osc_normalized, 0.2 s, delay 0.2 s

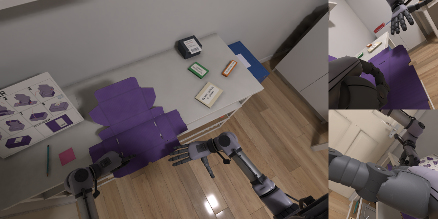R 266 -182 832, 6 34 -94, 17 92 35, 96, tips 121 0 40, 30 143 98, 5 153 102, -20 144 98, -44 120 88. L 383 114 844, 6 -31 -95, -21 93 -31, 0, tips 33 -78 94, 26 -110 121, 5 -40 64, -11 -37 58, -27 -36 54. Base. Camera 215 -26 1662, 38 -18 -91, -42 -91 0

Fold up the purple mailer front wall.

[-0.089, 0.167, -0.090, 0.028, -0.005, -0.014, -1.00, 0.000, 0.000, 0.000, 0.000, 0.000, 0.000, 0.000, 0.000, 0.000, 0.000, 0.000, 0.000, 0.000, 0.000, 0.000, 0.218, -0.114, -0.013, -0.021, -0.003, -0.084, 1.00, 0.000, 0.000, 0.000, 0.000, 0.000, 0.000, 0.000, 0.000, 0.000, 0.000, 0.000, 0.000, 0.000, 0.000, 0.000, 0.000, 0.000, 0.000]
